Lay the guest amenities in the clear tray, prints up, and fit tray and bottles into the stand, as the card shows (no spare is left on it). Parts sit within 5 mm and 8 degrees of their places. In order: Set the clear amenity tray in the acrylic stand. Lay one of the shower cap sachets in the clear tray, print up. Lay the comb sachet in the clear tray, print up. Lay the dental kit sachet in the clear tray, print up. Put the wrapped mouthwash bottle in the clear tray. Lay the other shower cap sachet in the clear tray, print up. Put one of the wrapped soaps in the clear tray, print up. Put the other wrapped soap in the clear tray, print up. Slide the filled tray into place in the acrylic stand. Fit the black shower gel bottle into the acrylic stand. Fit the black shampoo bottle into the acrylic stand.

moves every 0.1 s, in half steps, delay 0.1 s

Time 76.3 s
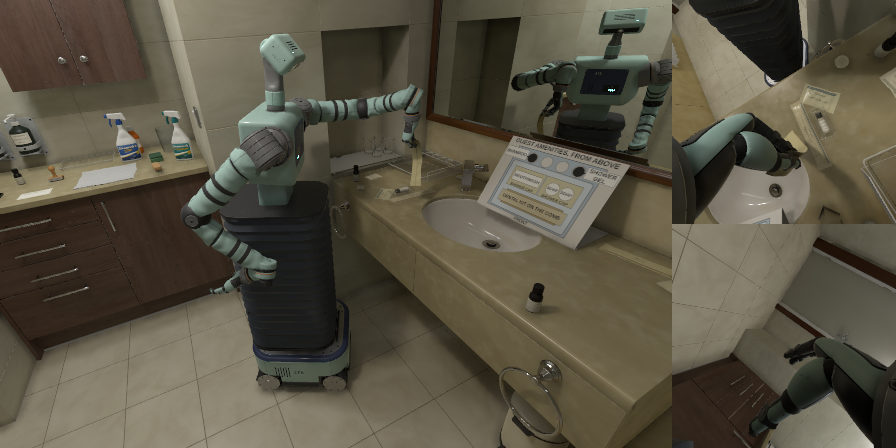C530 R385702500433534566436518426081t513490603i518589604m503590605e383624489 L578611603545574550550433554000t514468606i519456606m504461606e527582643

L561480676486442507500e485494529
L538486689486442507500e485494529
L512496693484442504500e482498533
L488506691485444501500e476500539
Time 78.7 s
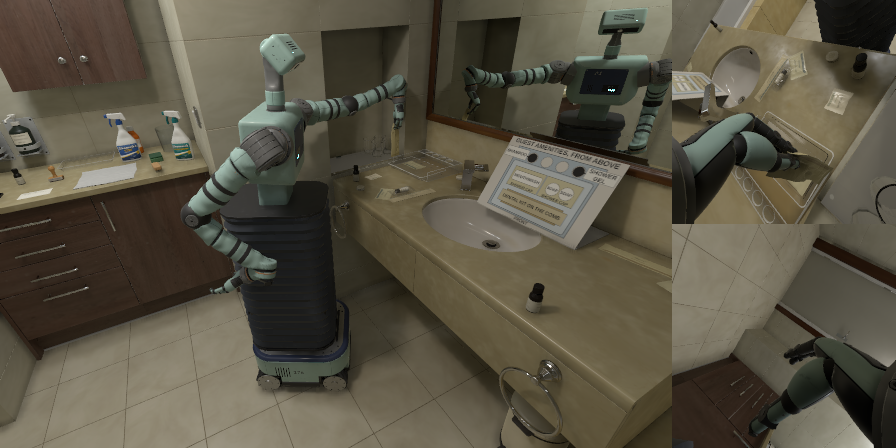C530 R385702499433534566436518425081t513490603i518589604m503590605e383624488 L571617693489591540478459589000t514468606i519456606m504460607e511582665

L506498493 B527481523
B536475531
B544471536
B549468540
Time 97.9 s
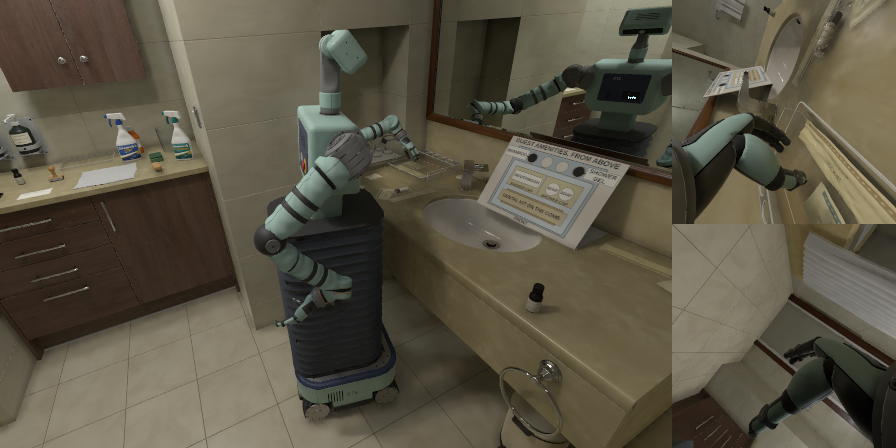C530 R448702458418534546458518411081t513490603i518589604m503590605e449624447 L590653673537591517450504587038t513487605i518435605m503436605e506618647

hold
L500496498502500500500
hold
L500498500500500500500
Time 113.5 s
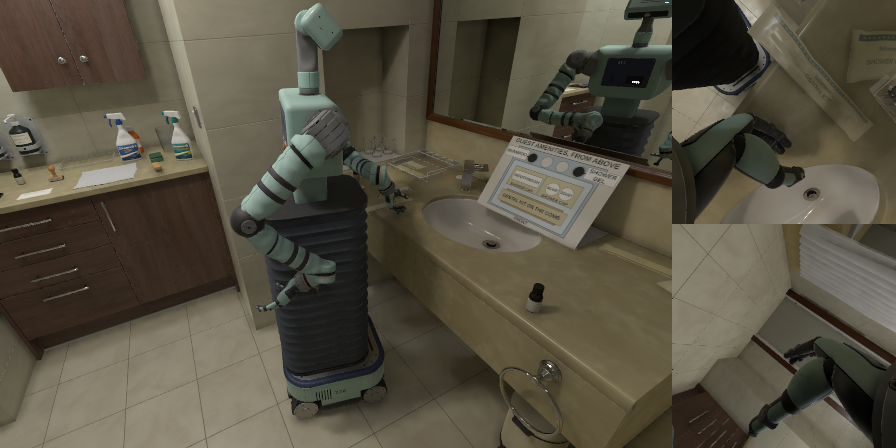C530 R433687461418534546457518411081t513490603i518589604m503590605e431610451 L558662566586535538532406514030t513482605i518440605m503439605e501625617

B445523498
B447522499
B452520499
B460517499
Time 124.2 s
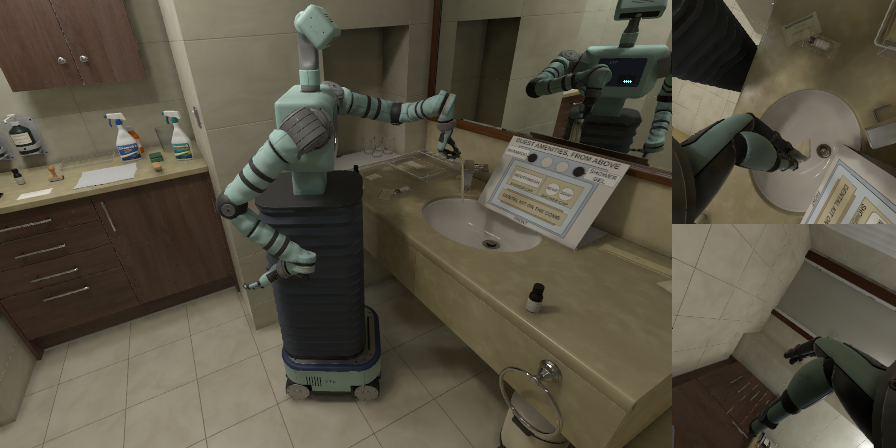C530 R422687486433534566436518426081t513490603i518589604m503590605e417610477 L607611560576564510564423508000t511468606i519457606m504456606e561584617

L473424501
L470412503
L473406501
L475410502e505422505
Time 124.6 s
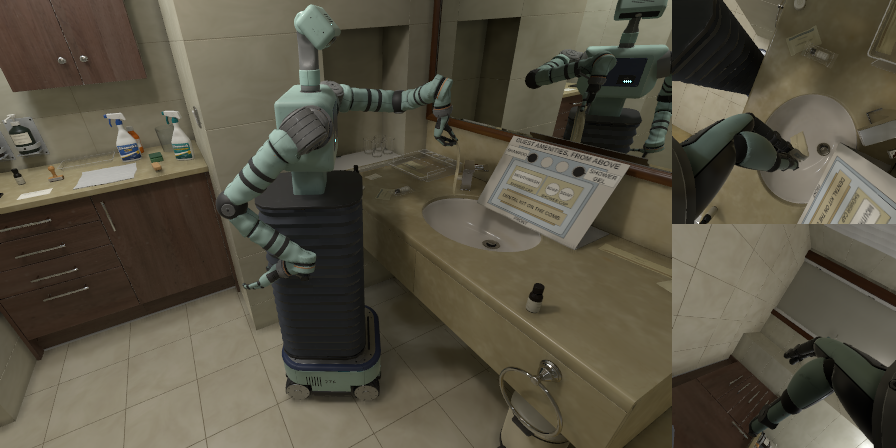C530 R421687486433534566436518426081t513490603i518589604m503590605e417610477 L602596560576564510563423508000t511468606i519457606m504457606e563570620

L477422501
L481438501
L489464501
hold
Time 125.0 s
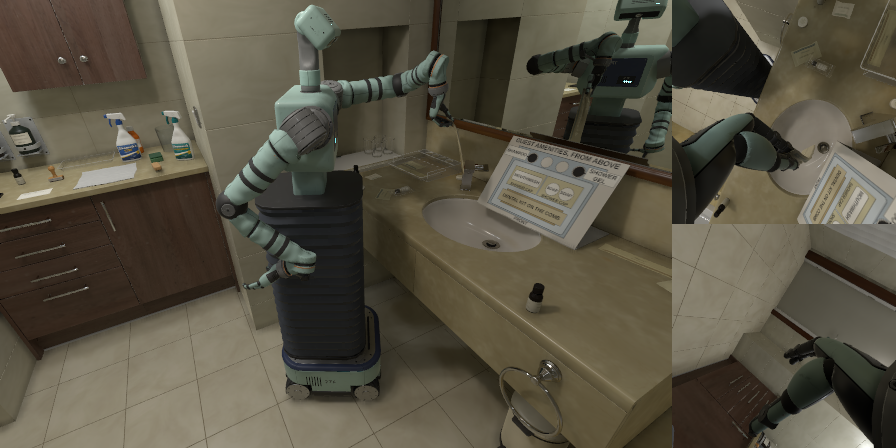C530 R421687486433534566436518426081t513490603i518589604m503590605e417611477 L598580561576564510563423508000t511468606i519457606m504456606e563555622

hold
hold
L501496502
L511496513500492502500
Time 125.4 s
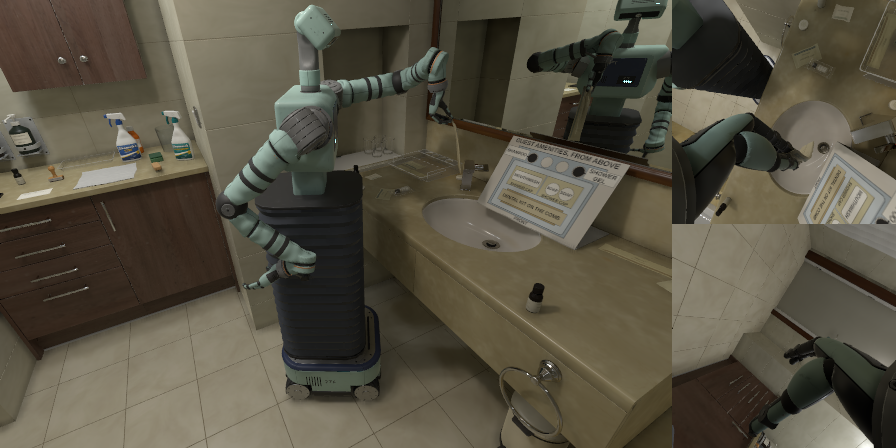C530 R421687486433534566436518426081t513490603i518589604m503590605e417611477 L597579561576564510564423508000t511468606i519457606m504456606e563554621

L528496538499478506500e498508510
L548498574498460510500e492514525
L567508620495440511500e486518538
L575522677492418515500e475530560
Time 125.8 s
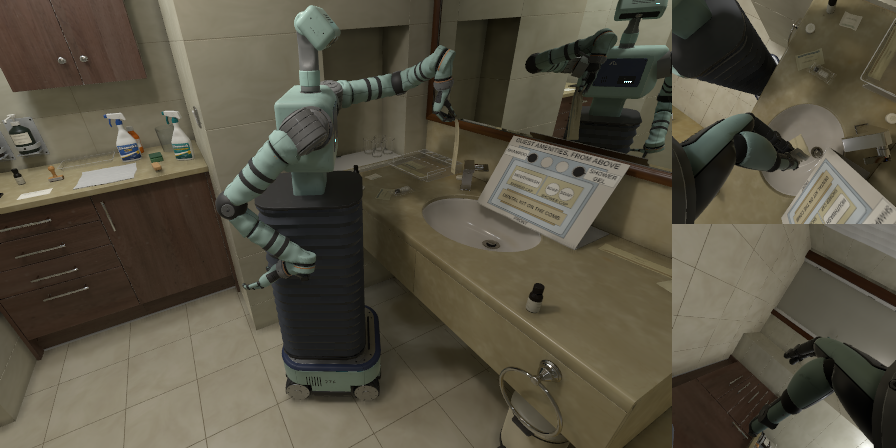C530 R421687486433534566436518426081t513490603i518589604m503590605e417611477 L603579570570568522565427520000t511468606i519457606m504457606e562555624

L563544744485398519500e459552583
L526564785482388516500e439568598
L481570782481392512500e424566597
L446564752484404506500e419558585
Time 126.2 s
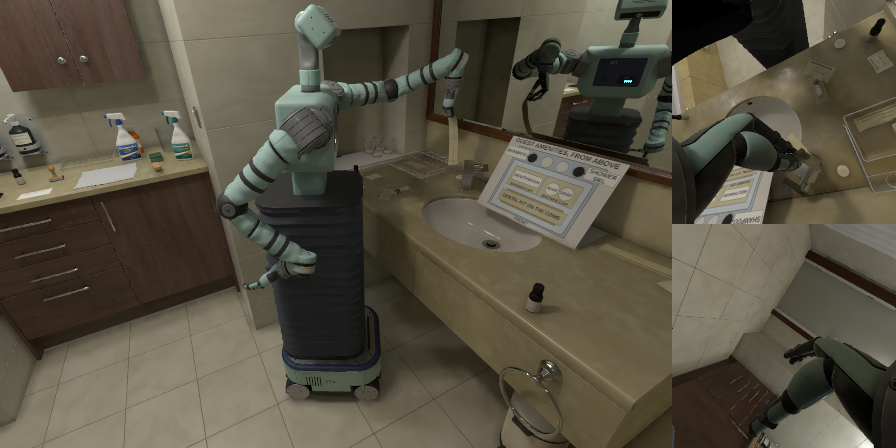C530 R422687486433534566436518426081t513490603i518589604m503590605e417610477 L615589620531580552541440569000t512468606i519456606m504457606e553566641

L423554718487418503500e418550572
L409544683488428499500e419542562
L406534654490438498500e423534551
L408524628492448498500e431526538
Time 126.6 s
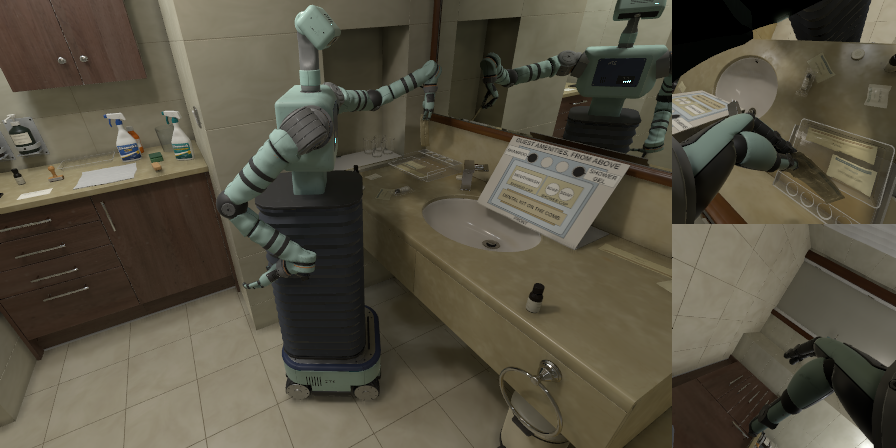C530 R421687487433534566436518426081t513490603i518589604m503590605e417610477 L599602670495588548490452587000t511468606i519457606m504456606e536577658

L419520601492456498500e441518531
L434512576495466497500e453512523
L451506550499478498500e465510516
L473500526500488500500
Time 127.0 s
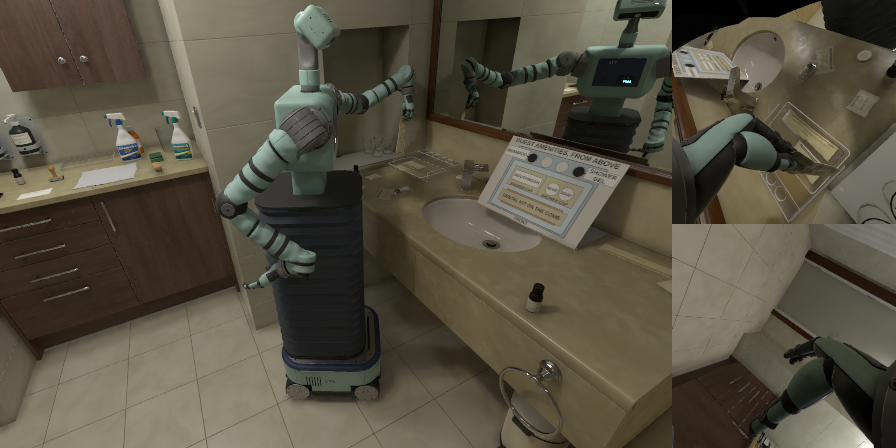C530 R421687486433534566436518426081t513490603i518589604m503590605e417611477 L581608693482591537460459582000t511468606i519457606m504457606e523581665

L490498508
hold
R500498498
hold
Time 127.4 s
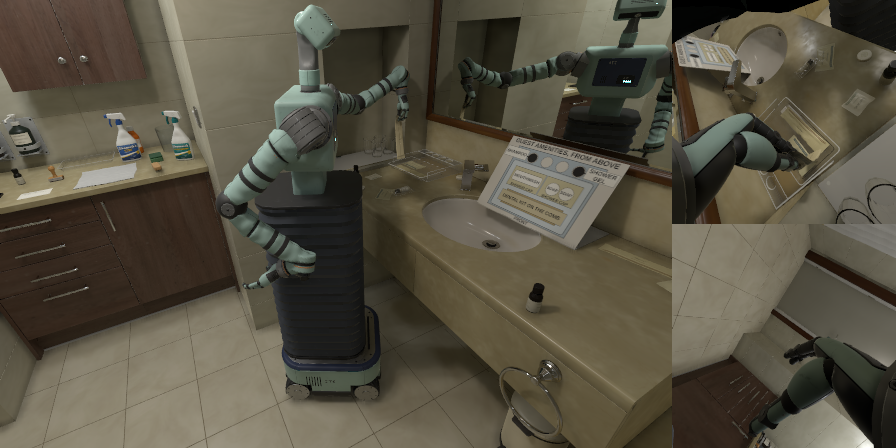C530 R421687486433534566436518426081t513490603i518589604m503590605e417610477 L577608697480591535456460580000t511468606i519457606m504457606e520581666

hold
hold
L501496496
L501496494
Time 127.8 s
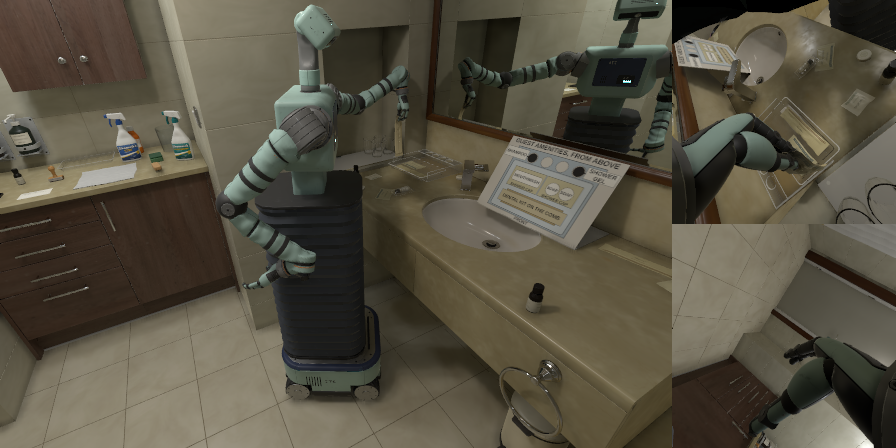C530 R421687486433534566436518426081t513490603i518589604m503590605e417610477 L577608697480591535456459580000t512468606i519457606m504457606e520581666

hold
hold
hold
hold
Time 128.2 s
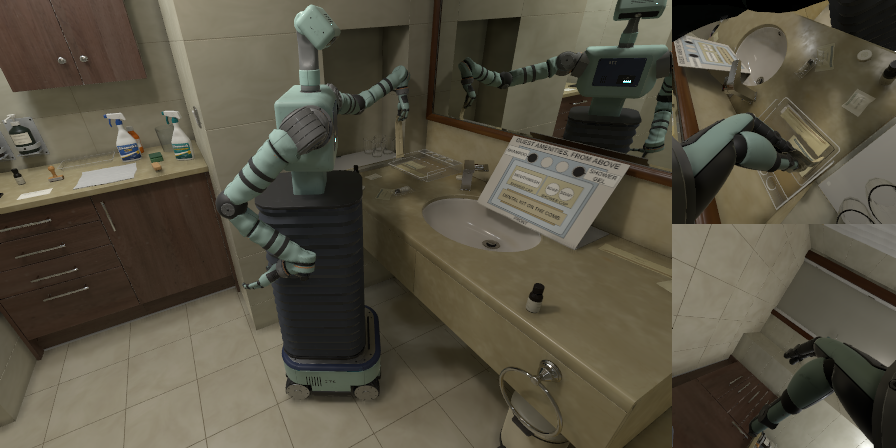C530 R421687486433534566436518426081t513490603i518589604m503590605e417610477 L577608697480591536456459580000t512468606i519457606m504457606e520581666

hold
hold
hold
hold
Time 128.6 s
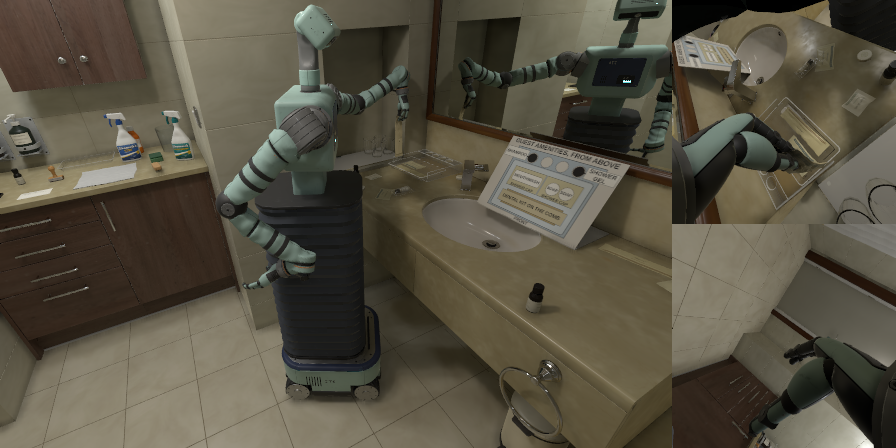C530 R421687486433534566436518426081t513490603i518589604m503590605e417610477 L577608697480591536456459580000t511468606i519457606m504457606e520581666

hold
hold
hold
hold
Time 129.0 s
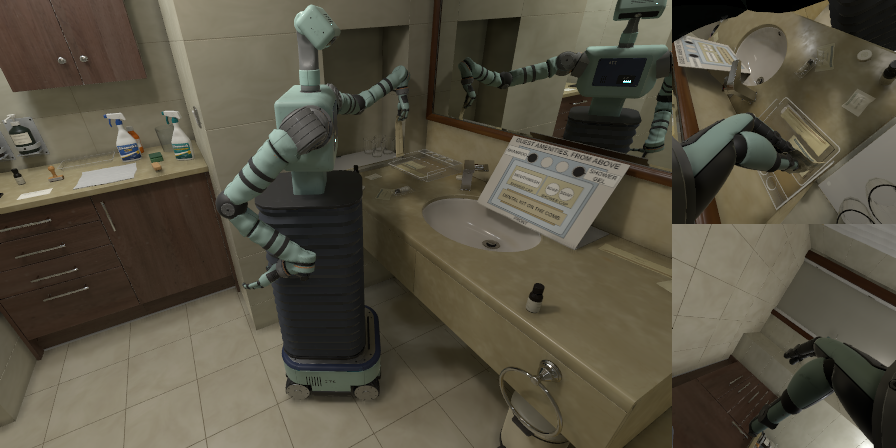C530 R421687486433534566436518426081t513490603i518589604m503590605e417610477 L577608697480591536456459580000t511468606i519457606m504457606e520581666

hold
hold
hold
hold
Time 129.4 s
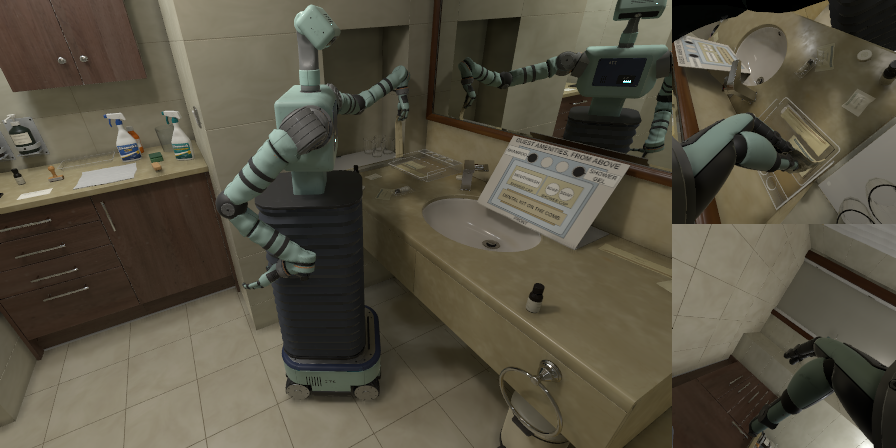C530 R421687486433534566436518426081t513490603i518589604m503590605e417610477 L577608697480591536456459580000t511468606i519457606m504457606e520581666

L503496497493494511500
L504496499488488522500e537456491
L504496499492492517500
L502496499
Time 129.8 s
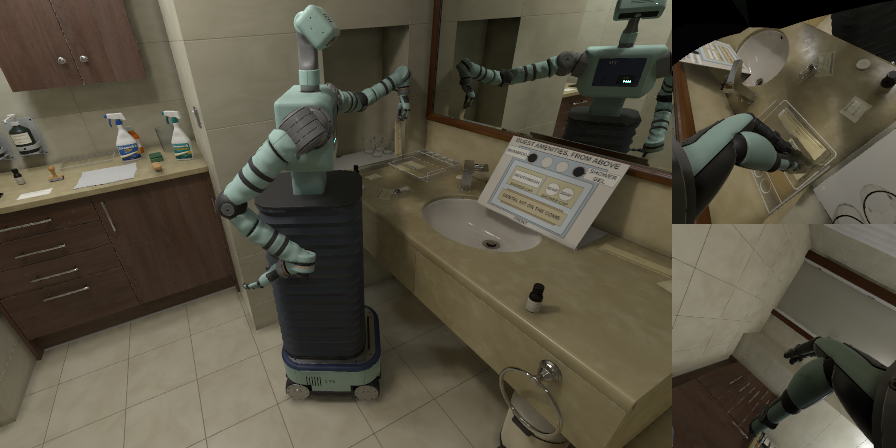C530 R421687486433534566436518426081t513490603i518589604m503590605e417610477 L577608697471591530456460580000t511468606i519457606m504457606e524577665

hold
hold
hold
hold
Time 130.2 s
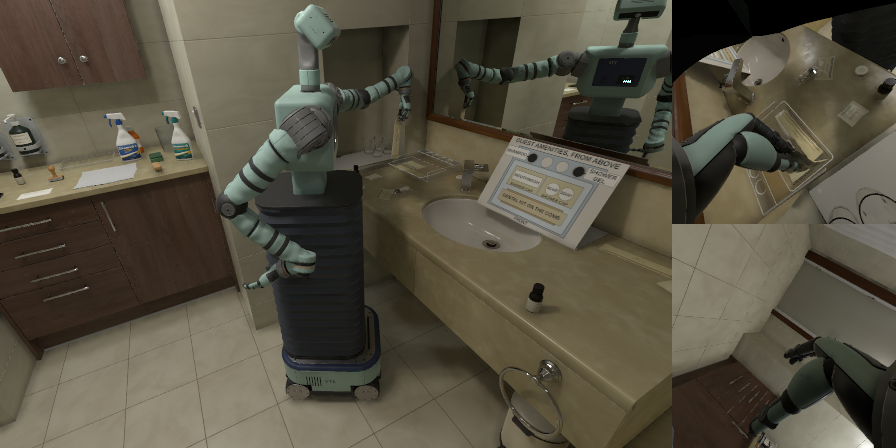C530 R421687486433534566436518426081t513490603i518589604m503590605e417610477 L577608697469591529456459580000t511468606i519457606m504457606e526575665

hold
hold
hold
hold
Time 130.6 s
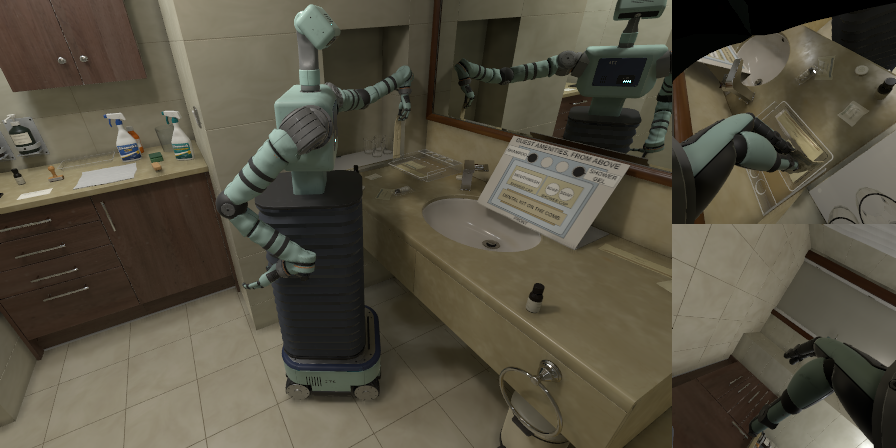C530 R421687486433534566436518426081t513490603i518589604m503590605e417610477 L577608697469591529456459580000t511469606i518457606m504457606e526575665

hold
hold
hold
hold
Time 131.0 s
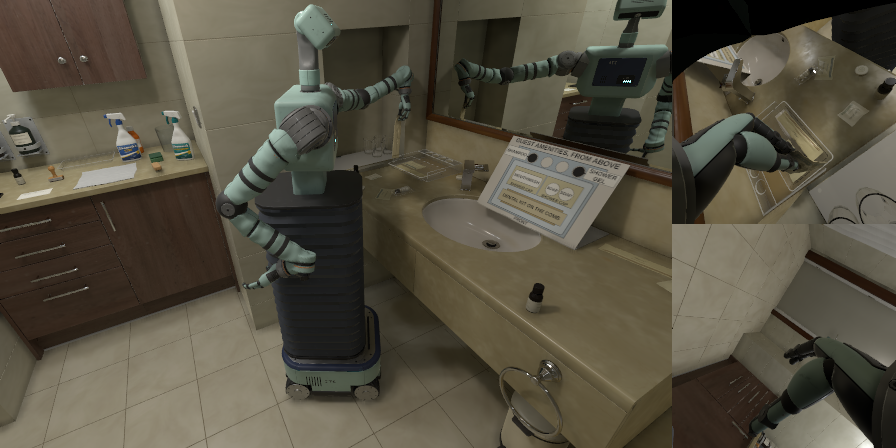C530 R421687486433534566436518426081t513490603i518589604m503590605e417610477 L577608697469591529456459580000t511469606i518458606m504457606e526575665

hold
hold
hold
hold
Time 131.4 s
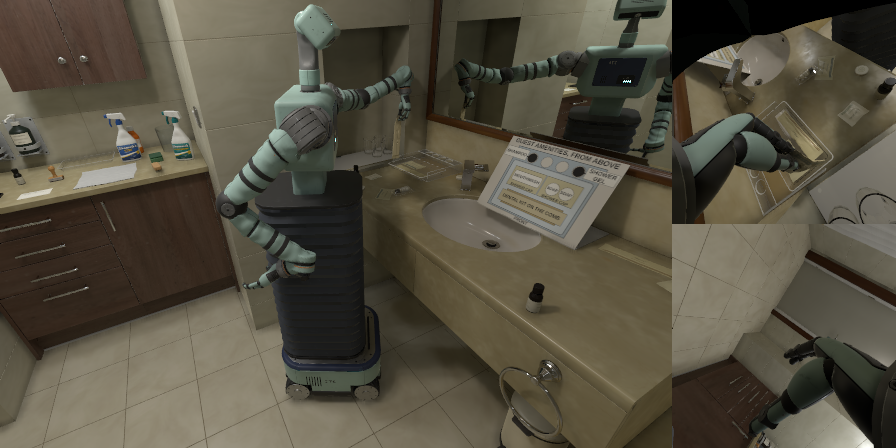C530 R421687486433534566436518426081t513490603i518589604m503590605e417610477 L577608697469591529456459580000t511469606i518458606m504457605e526575665

hold
hold
hold
hold
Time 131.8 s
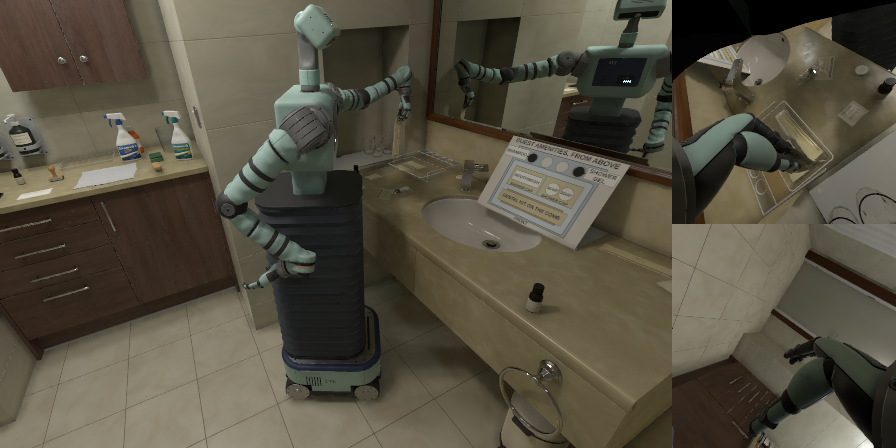C530 R421687486433534566436518426081t513490603i518589604m503590605e417610477 L577608697469591529456459580000t511469606i518457606m504457605e526575665

L502506492
L505518489498498500500e494508500
L508530485497498497500e491512502
L509536480
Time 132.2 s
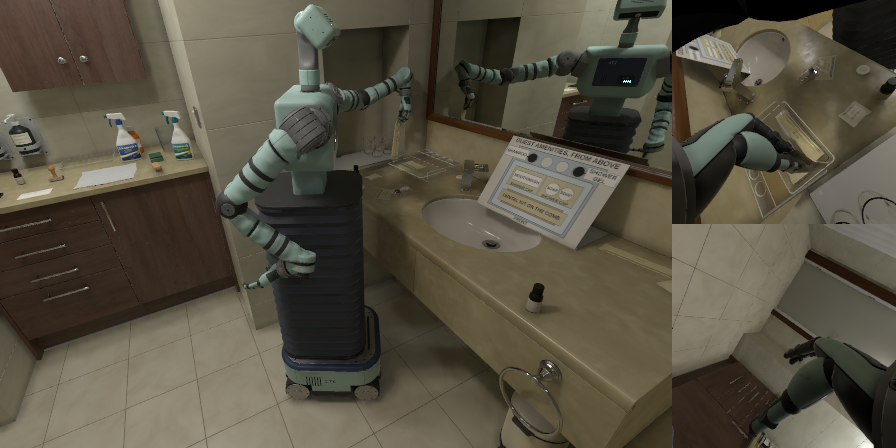C530 R421687486433534566436518426081t513490603i518589604m503590605e417610477 L578610695469591528456460580000t511469606i518458606m504457605e525576665

L516534469
L520532462
L527528449
L531524442503500503500
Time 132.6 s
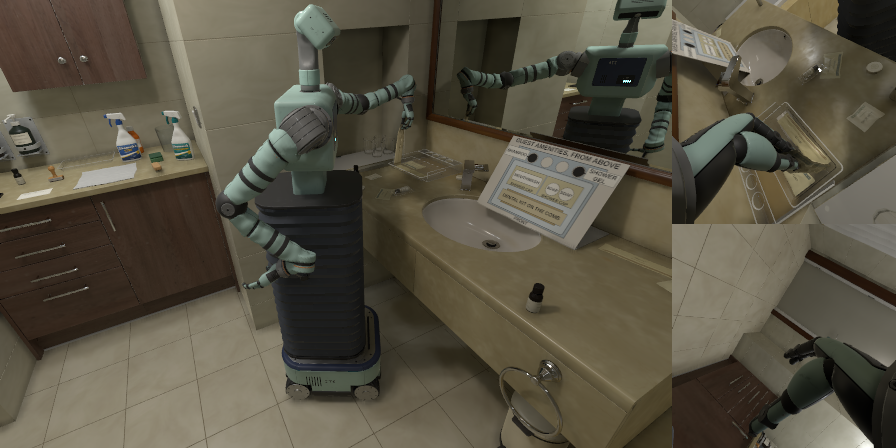C530 R421687486433534566436518426081t513490603i518589604m503590605e417610477 L581619689470591527455461580000t511469606i518458606m504457605e525582664

L531526442509500506500
L530530444513500507500
L530534446517500508500
L530538446518500509500
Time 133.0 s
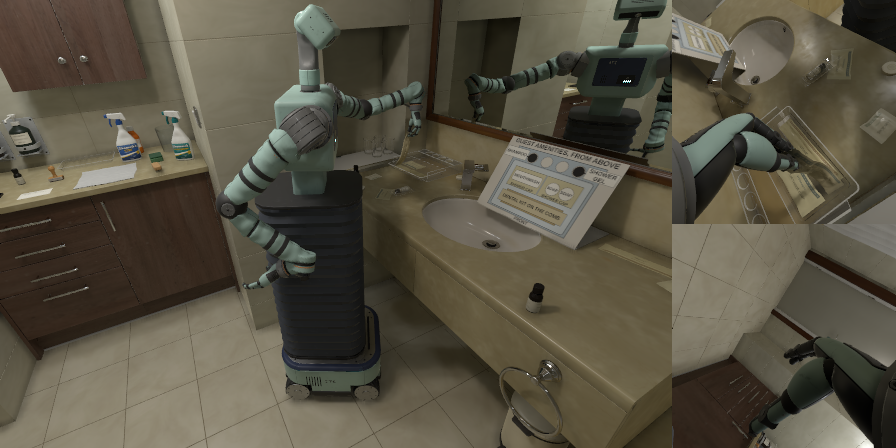C530 R421687486433534566436518426081t513490603i518589604m503590605e417610477 L588625677466588533457454578000t511469606i518457606m504457605e528587660

L528542447520500511500
L527544449522500512500
L526550455522500512500
L522554460522500512500
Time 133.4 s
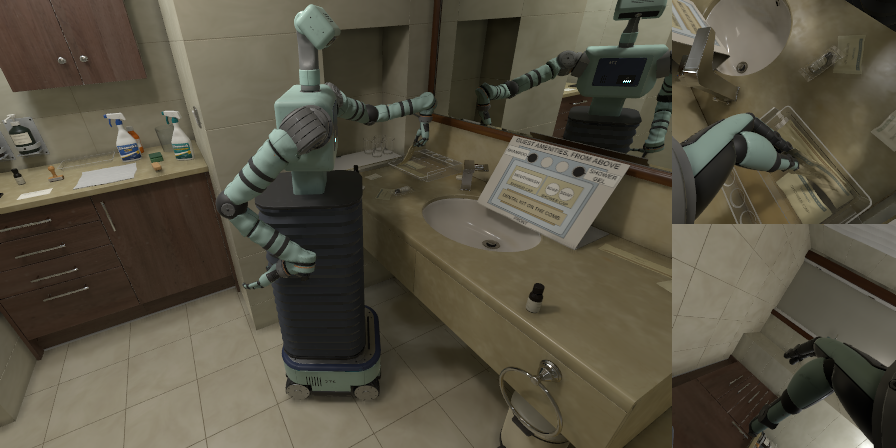C530 R421687486433534566436518426081t513490603i518589604m503590605e417610477 L594635666459579546461439569000t512469606i519457606m504458605e535592653

L519554464520502511500
L517554465518502509500e531524448
L514552470517500506500
L510550478513500505500
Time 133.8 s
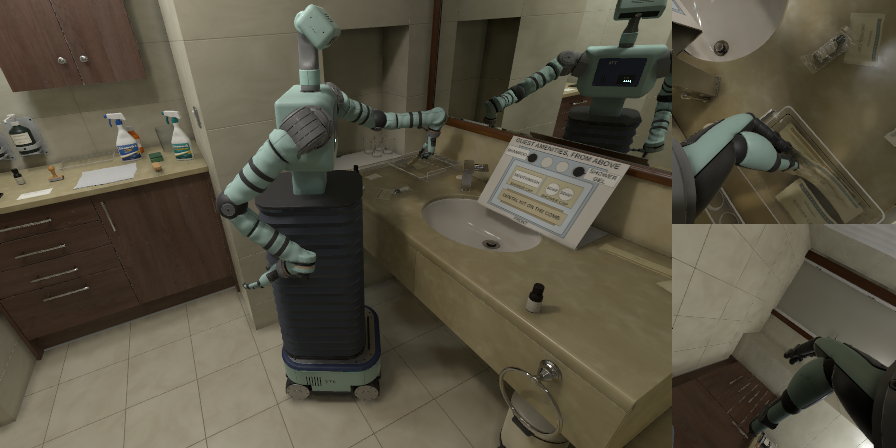C530 R421687486433534566436518426081t513490603i518589604m503590605e417610477 L598648659452567557468426559000t512469606i519457606m504458605e543596641

L508540483509500504500
L505530489507500504500
L501514494
hold
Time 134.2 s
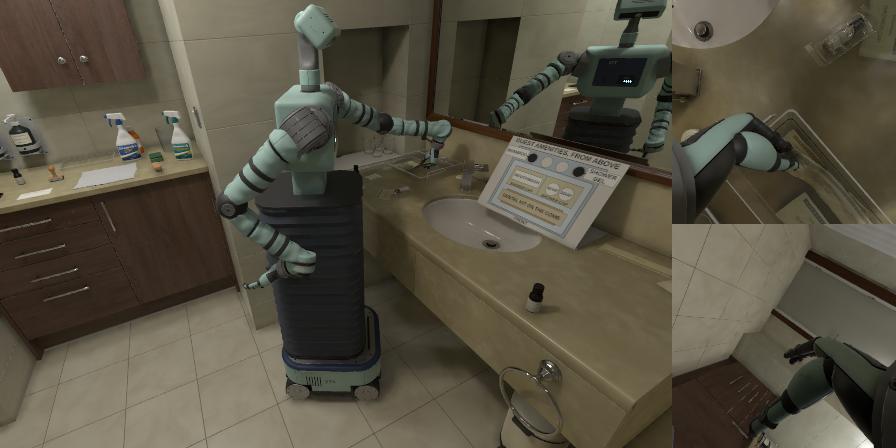C530 R421687486433534566436518426081t513490603i518589604m503590605e417610477 L600657655449560562471420553000t512469606i519457606m504458605e548597633

L500496500500502498500
hold
hold
hold
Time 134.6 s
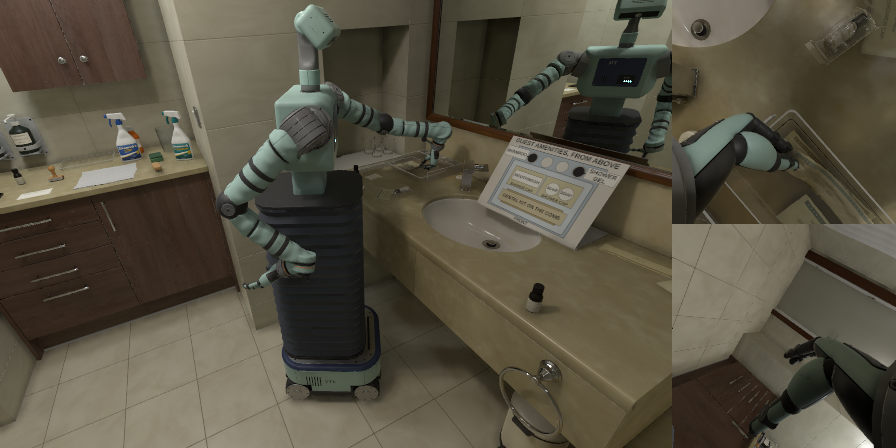C530 R421687486433534566436518426081t513490603i518589604m503590605e417610477 L600658655450560563471420553000t512469606i519457606m504458605e548597633

hold
hold
hold
hold
Le501512486
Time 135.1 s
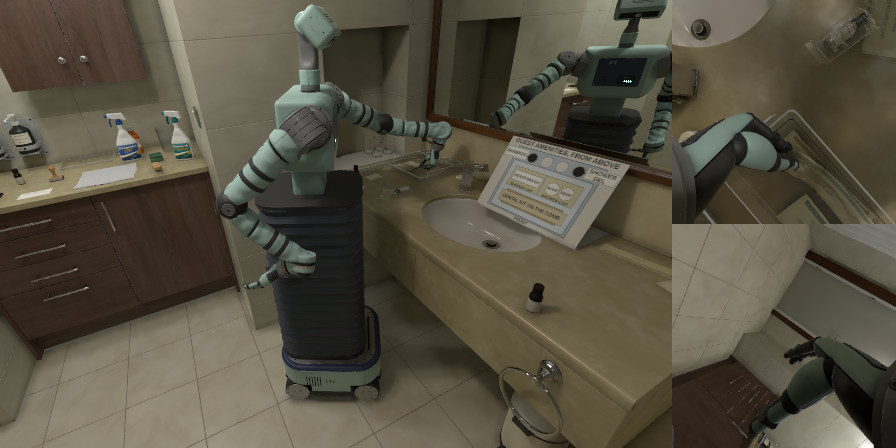C530 R421687486433534566436518426081t513490603i518589604m503590605e417610477 L600658655450560563471420553000t512468606i519457606m504458605e548597633

Le502520476
Le502518476
Le501516478
Le504512476
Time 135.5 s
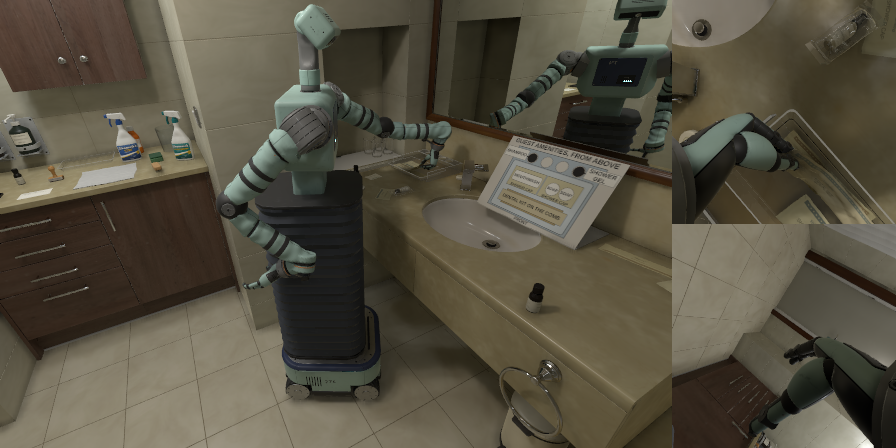C530 R421687486433534566436518426081t513490603i518589604m503590605e417610477 L600658655450560563471420553000t512469606i519457606m504458605e548600629

Le506510477
hold
hold
hold
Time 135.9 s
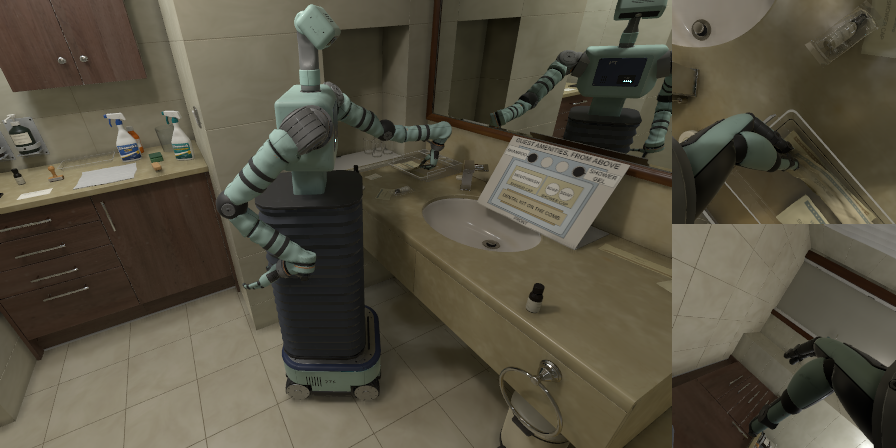C530 R421687486433534566436518426081t513490603i518589604m503590605e417610477 L600658655450560563471420553000t512468606i519457606m504458605e549602625

L499498498490500491500t501490497i499504498m500502499
L499500496478500482500t501499499i499496500m499494500
L497500495467500473500t501512499i499485501m500485500
L497500495460500469500t501518499i500479500m500482501
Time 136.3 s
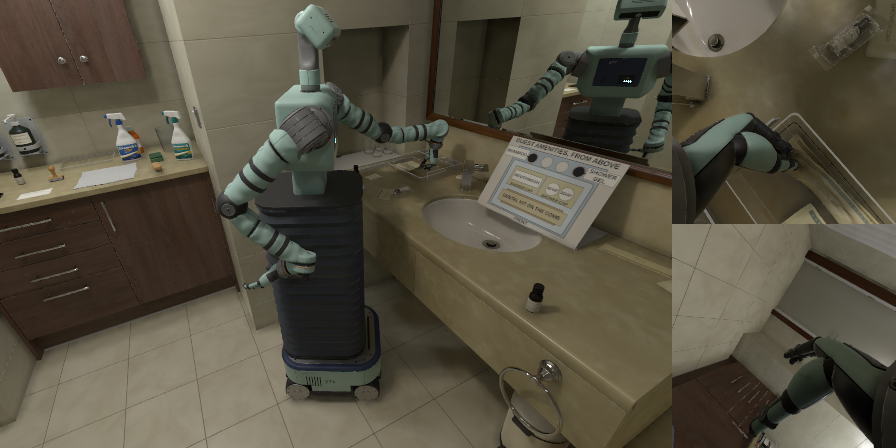C530 R421687486433534566436518426081t513490603i518589604m503590605e417610477 L601659654456571555464430561000t512468606i518456606m503455605e546605626

L497500497459500467500i500481499m500487500
L497500497459498467500t500510499m500490500
L497500495459498467500
L499500496459500467500
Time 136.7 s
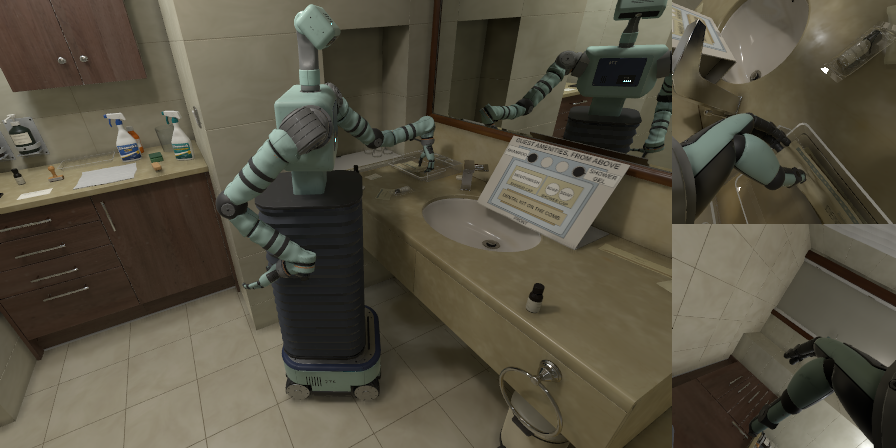C530 R421687486433534566436518426081t513490603i518589604m503590605e417610477 L601660653477593528450464579036t513485605i518436606m503438605e537612630

L499494498461500468500
L496486501466500469500e481516501
L482478524487504468500
L467472551507504465500
